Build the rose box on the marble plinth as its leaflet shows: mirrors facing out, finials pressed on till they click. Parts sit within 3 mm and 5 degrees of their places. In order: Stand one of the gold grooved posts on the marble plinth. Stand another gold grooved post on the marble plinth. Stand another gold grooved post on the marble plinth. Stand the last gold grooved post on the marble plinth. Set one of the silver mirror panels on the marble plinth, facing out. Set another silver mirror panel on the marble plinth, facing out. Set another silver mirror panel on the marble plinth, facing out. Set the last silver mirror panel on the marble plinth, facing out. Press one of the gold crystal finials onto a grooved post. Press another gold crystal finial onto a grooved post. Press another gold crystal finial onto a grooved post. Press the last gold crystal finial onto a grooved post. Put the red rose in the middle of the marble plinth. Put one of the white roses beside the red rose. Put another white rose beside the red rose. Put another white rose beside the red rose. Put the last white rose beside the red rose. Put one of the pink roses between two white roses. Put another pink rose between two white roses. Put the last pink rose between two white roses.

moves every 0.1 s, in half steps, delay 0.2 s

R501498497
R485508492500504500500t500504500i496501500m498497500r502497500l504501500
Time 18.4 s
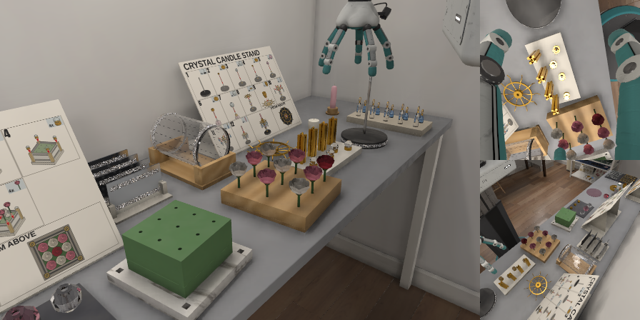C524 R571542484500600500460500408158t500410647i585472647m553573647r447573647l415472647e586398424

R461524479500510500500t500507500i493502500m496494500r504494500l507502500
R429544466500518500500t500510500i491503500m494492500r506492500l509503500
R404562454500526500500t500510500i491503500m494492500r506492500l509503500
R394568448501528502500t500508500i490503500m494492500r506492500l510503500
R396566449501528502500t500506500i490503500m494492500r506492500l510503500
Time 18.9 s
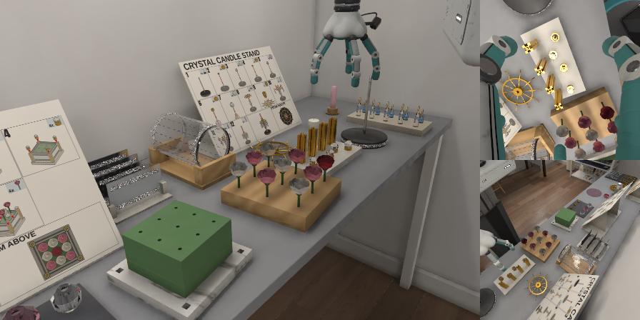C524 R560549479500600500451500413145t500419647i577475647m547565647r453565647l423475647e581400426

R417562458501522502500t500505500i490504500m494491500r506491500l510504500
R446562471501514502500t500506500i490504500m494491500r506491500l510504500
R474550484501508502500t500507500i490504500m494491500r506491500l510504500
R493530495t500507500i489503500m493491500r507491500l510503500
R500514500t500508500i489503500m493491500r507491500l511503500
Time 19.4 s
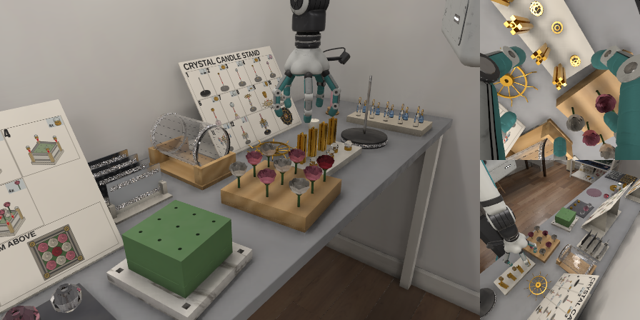C524 R538567468501600500434500425117t500430647i562480647m538552647r462552647l438480647e563411431

Rt500508500i489503500m493491500r507491500l511503500
Rt500509500i489504500m493491500r507491500l511504500
Rt500508500i489504500m493491500r507491500l511504500
Rt500509500i489504500m493490500r507490500l511504500
Rt500510500i489504500m493490500r507490500l511504500
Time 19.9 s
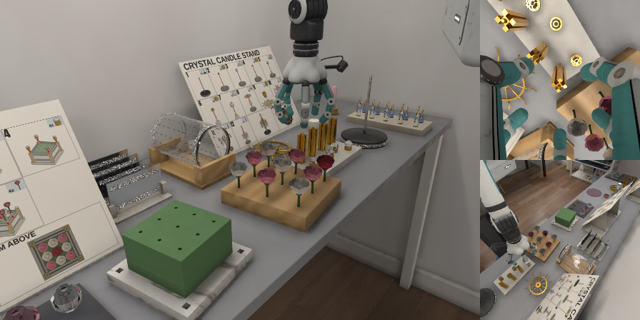C524 R537570468500600500434500425086t500443647i546485647m528539647r472539647l454485647e560415433

R504498498t500511500i489504500m493490500r507490500l511503500
R504496498t500511499i489503499m493491499r507491499l511503499
Rt500511499i494502499m496495499r504495499l506502499
Rt500511500i494502500m497495500r503495500l506502500
Rt500511500i496501500m498497500r502497500
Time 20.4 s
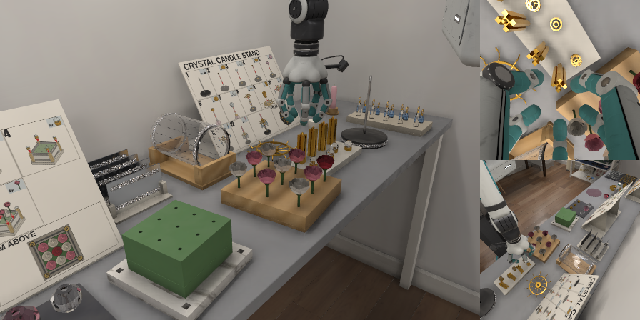C524 R538570468500600500434500425053t500459647i530491647m518525647r482525647l470490647e561414432

Rt500505500i499500500m499499500r501499500l501500500
Rt500508496i486504494m492488494r508488494l514504494
Rt500501500i499500500m499499500r501499500l501500500
Rt500501500r500501500l499500500
Rt500508497i491503495m494492495r506492495l509503495
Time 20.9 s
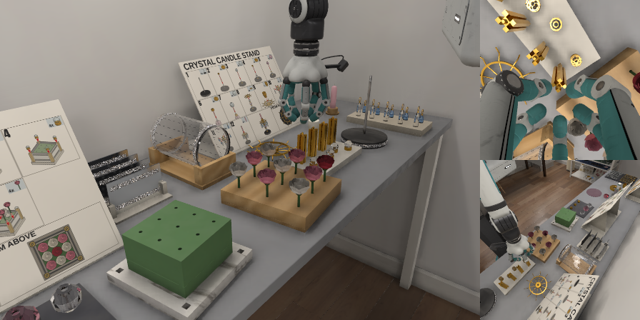C524 R538570468500600500434500425031t500473645i520493644m513517644r487517644l479493644e561414432

Rt500499501i503499501m502502501r498502501l498499501
Rt500500502
Rt500503499i496502498m498497498r502497498l504502498
Rt500500501i503499501m502503501r498503501l497499501
R502504499t500499501r498503502
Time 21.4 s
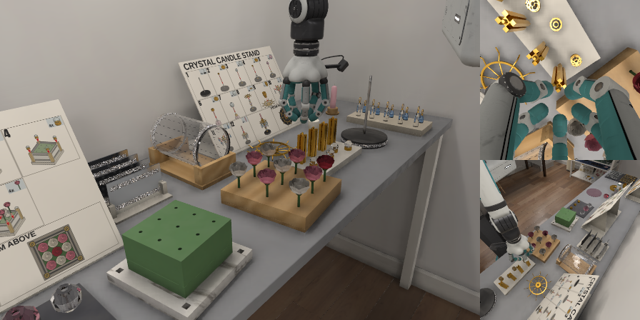C524 R538570468500600500434500425033t500474646i523493646m514519646r486519645l478492646e561414432

R501530497l494498503
R499554498
R500554500
R502538499
R502524499500500500500
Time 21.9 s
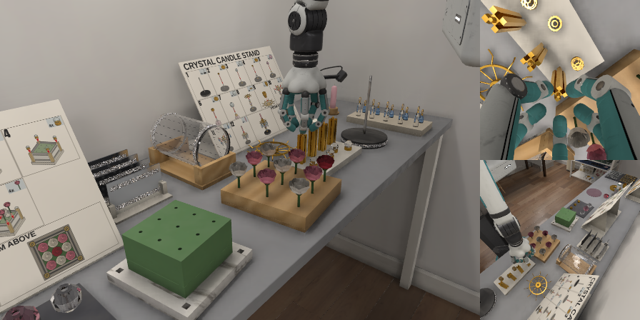C524 R537578468500600500434500425035t500474647i524492646m515520646r485521647l476492647e559419435

R502516499
R501508497
hold
R502498499
Rt500502500i499500501m499500501r501498500l502501500
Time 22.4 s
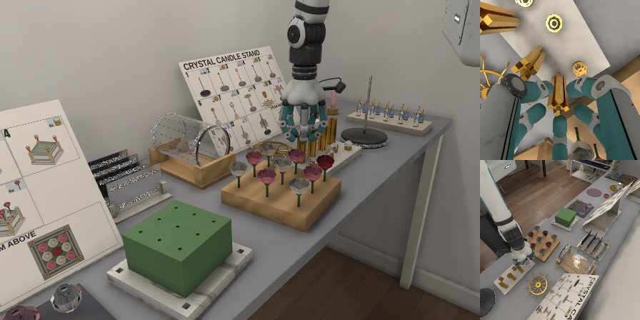C524 R537583468500600500434500425036t500474647i524492646m515521646r485521647l476492647e557425439

Rt500506500i496501501m497497501r503495500l505502500
Rt500509500i493503500m495494500r505493500l508503500
Rt500510500i490503500m494491500r505494500l510503500
Rt500506500i494502500m497495500r504495500l506502500
Rt500505499i494502499m497495499r504495499l505502499
Rt500507496i492503495m495492495r506492495l508503495
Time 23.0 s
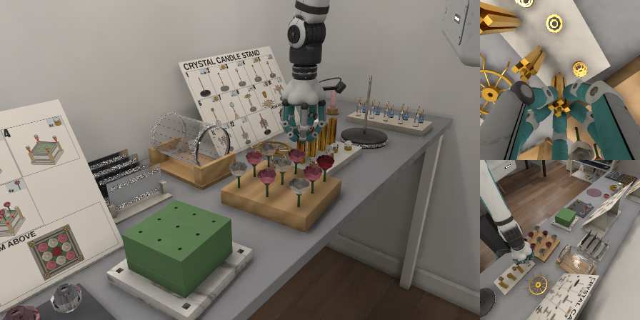C524 R537583468500600500434500425020t500483647i517494647m510515647r489515647l484495647e557425439

Rt500516490i479507486m487481485r513481485l521507485
R502496499t500523485i472509478m482474477r518474476l529509477
R502478499t500521486i474508480m483476479r516476479l527508480
R502462499t500523484i471509478m483474478r516474477l529508478
R501460497t500525483i470509476m483473476r516472476l531508476
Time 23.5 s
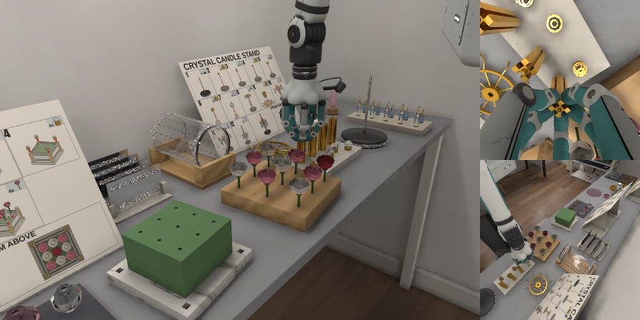C524 R537583468500600500434500425014t500485646i514496646m508513646r493513646l486496645e557425439

R501470497t500525482i469509474m482472474r517471474l532508474
R502482499
hold
hold
Rt500526481i468509474m483471474r517470473l533508473
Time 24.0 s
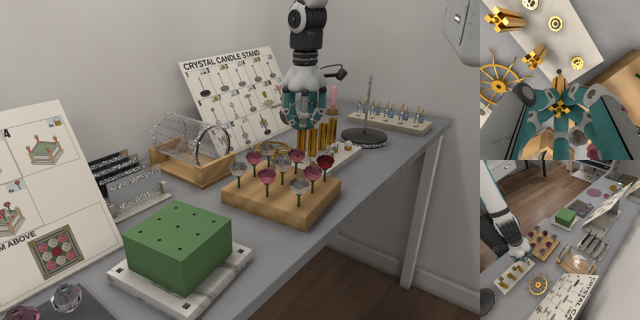C524 R537575468500600500434500425013t500485646i514496645m507512645r493512645l486496645e559418435

R498496496i468509473m483471473r517470472l534508472
R486478480500498500500
R471458463r516470472
R448436441500498500500
R433424424500498500500t500527480i467509473m483471473r516469472
R422432409500496500500
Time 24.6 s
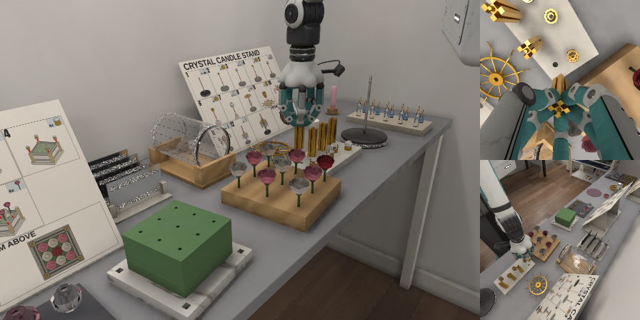C524 R534571465500600500435500424013t500485646i514496645m507512645r493512645l486496645e558415431

R415448401498496501500t500528479i467509472l535509471
R411468397498496501500
R408482396498496501500
R407492394498496501500
R406496395498496501500m484470473
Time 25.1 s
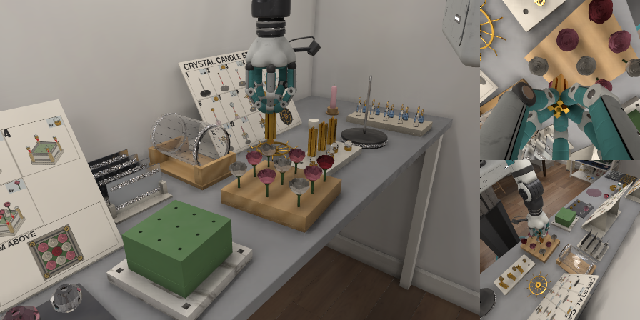C524 R512556441500600501437501423013t500485646i514496645m507512645r493512645l486496645e552404410

R407500394498494501500
R406502395
R406502395499496503500m484471474r515469473l535509470
R407502394499496503500
R407502394498496501500
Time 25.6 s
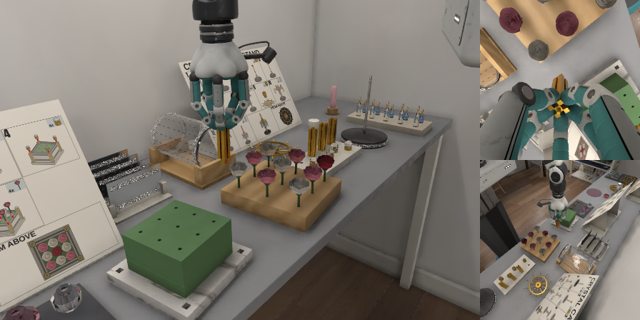C524 R487555412501600501440501420013t500485646i514496645m507512645r493512645l486496645e540407394

R407502397498496501500
R410502399498496501500t500529478m485471474r514469473
R415504404498496501500
R424512415498496501500
R438520428499496503500
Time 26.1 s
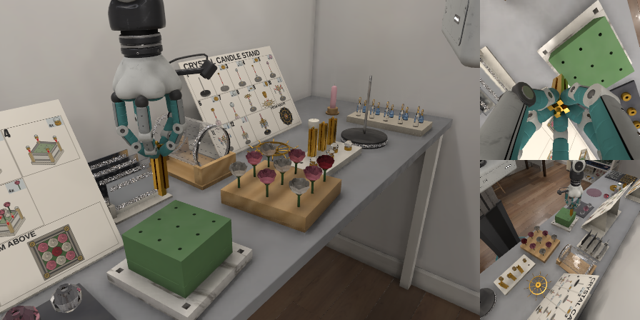C524 R461556383501600501443501418013t500485646i514496645m507512645r493512645l486496645e528416379

R457522450m486471475
R477518471
R492510488
R499502498498500501500
hold
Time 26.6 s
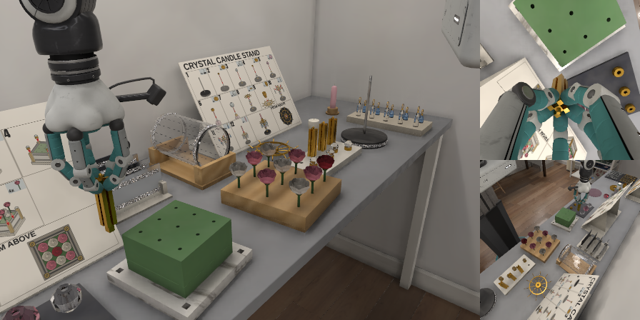C524 R446561366500600501445501416013t500485646i514496645m507512645r493512645l486496645e520428371

Rm487471476r513469474
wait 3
R504496503
hold
Rt500530477i467508472r512469474l536508469
hold
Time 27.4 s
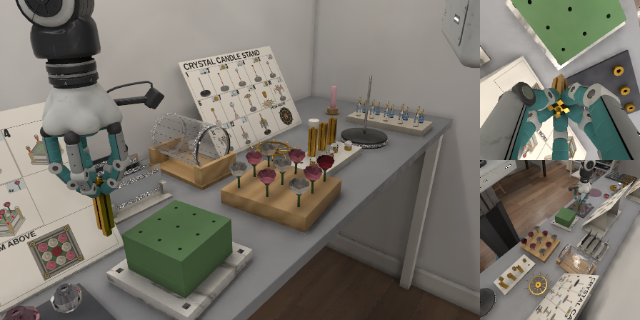C524 R445561366500600500445500416013t500485646i514496645m507512645r492512645l486496645e520429371

hold
R504510500504498498500
R507526501507498496500m488471477r512469475l536509469
R507548501505498497500
R504562500
R503564501
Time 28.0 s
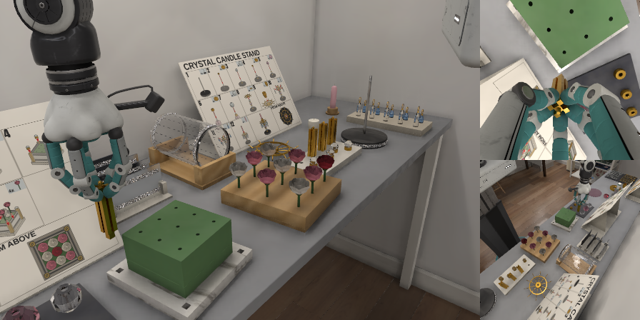C524 R446564366502600503446503416013t500485646i514496645m507512645r492511645l486496645e519431370

R503556501
R503540501
R503524501
R503510501
Rt500530476m489471478r511469476
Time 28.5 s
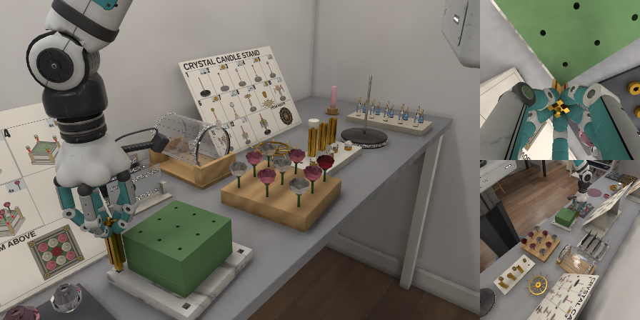C524 R446580366502600503446504416013t500485646i514496645m507512645r492511645l486496645e514442369

hold
hold
R503506501t500517490i481504489m493485491r508484490l521505487
R503512501t500500501i499500500m499500500r500499500l501500500
R504510503t500499500i501500500m500500499r499500500l499500500
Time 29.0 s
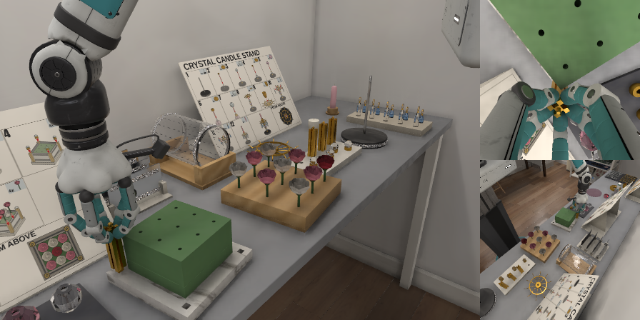C524 R446582366502600503446504416013t500485646i514496645m508512645r492512645l486496645e514443369

Rm500500499r499500499
R503500501t500500499i500500499m501500499r500500499l500500499
Rt500500499i500499499r499500499l500500499
Rt500496500i504498500m503503500r497503500l496498500
Rt500494500i507497500m505505501r495505500l494498500
Rt500494500i508497501m505505501r495505501l494498500
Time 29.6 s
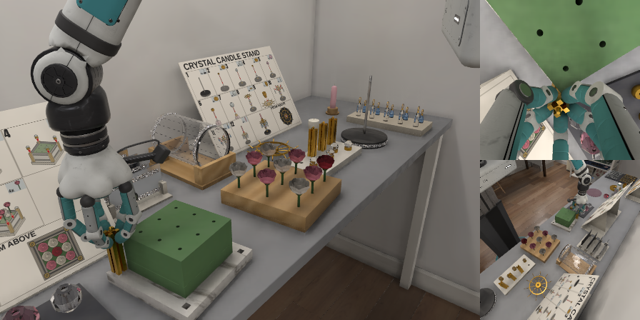C524 R446584366502600503446504416018t500482646i516495645m509514645r491514645l484495646e513445369

Rt500497500i508497502m503503501r497503501l496499501
Ri507496502
Rt500501500i506496502
R504494503i505496502
R504470503
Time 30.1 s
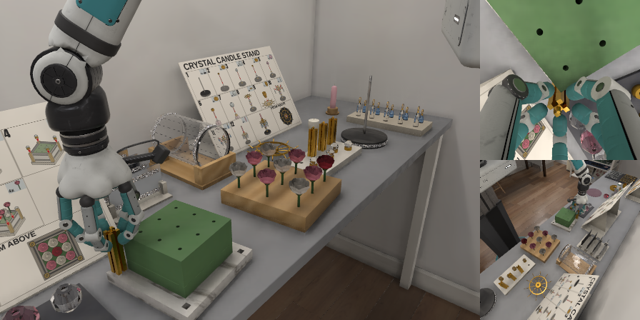C524 R446584366502600503446504416031t500476647i523494645m513519646r486519646l477493647e513445369

R506444504t500498500i506495502m502502500r499502500l498499500
R511440508498500501500i502498501
R518456518496500502500t500498500i498501500
R532476538496502502500
R549490554496502502500
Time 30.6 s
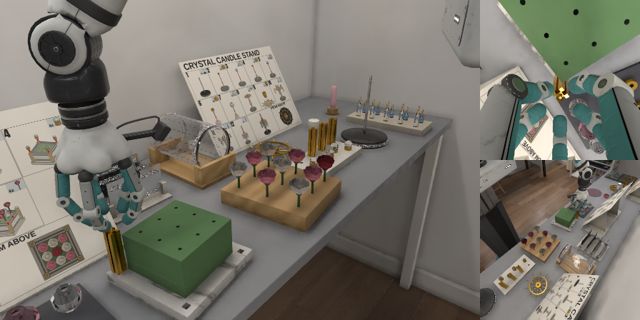C524 R447574367501600502446503416034t500475646i528490647m515520646r485520646l476492647e516437370

R561494568496502502500
R566492575498502501500
R574492582500504500500
R582492589500504500500
R587492595500504500500
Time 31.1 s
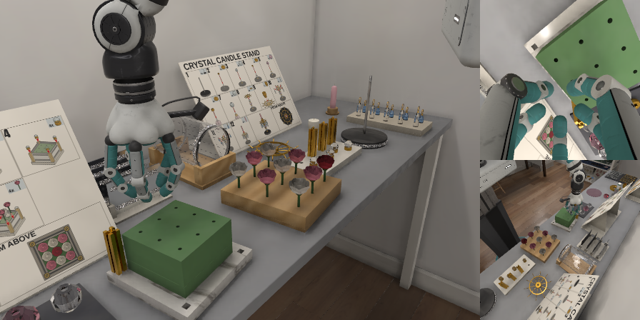C524 R461571384500600500444500417035t500474646i525492647m515521646r485521646l475492647e521427379

R589490599
R590490601502504499500
R589490599502504499500
R589492599502504499500
R589492599502504499500
